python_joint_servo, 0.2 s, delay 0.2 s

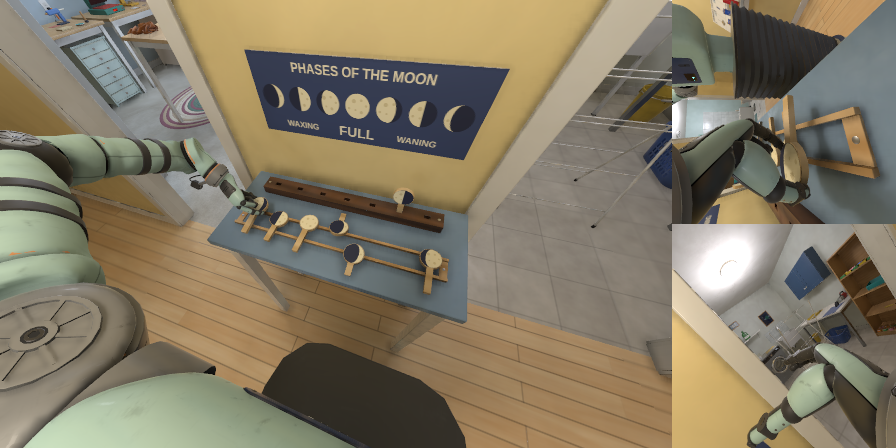R joints 9 130 27 134 -154 61 -6, 483 -223 1317, 80 59 -5, 59 -81 -3, 81, tips 13 -10 103, 18 89 104, 3 90 105. L joints 73 84 -101 74 -41 81 -15, 463 415 854, 48 -34 -81, 65 76 6, 33, tips 13 -8 104, 13 -70 105, 5 -38 53. Torso joints 232. Base. Head 20 46. Camera 139 29 1347, 54 23 -81, 34 -94 -5
right.servo_j([0.156, 2.270, 0.480, 2.332, -2.683, 1.071, -0.109])
right.gripper.move(0.081)
right.move_thumb(0.013, -0.010, 0.103)
right.move_index(0.018, 0.089, 0.104)
right.move_middle(0.003, 0.090, 0.105)
left.servo_j([1.273, 1.474, -1.754, 1.290, -0.716, 1.410, -0.270])
left.gripper.move(0.033)
left.move_thumb(0.013, -0.008, 0.104)
left.move_index(0.013, -0.070, 0.105)
left.move_middle(0.005, -0.038, 0.053)
torso.move(0.232)
base.move(0.000, 0.000, 0.000)
head.move(0.346, 0.811)

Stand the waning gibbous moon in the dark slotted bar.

right.servo_j([0.152, 2.272, 0.481, 2.330, -2.683, 1.069, -0.107])
left.servo_j([1.258, 1.614, -1.611, 1.780, -0.561, 0.783, -0.161])
left.gripper.move(0.018)
left.move_thumb(0.014, -0.020, 0.103)
left.move_index(0.014, -0.059, 0.105)
left.move_middle(0.005, -0.038, 0.052)
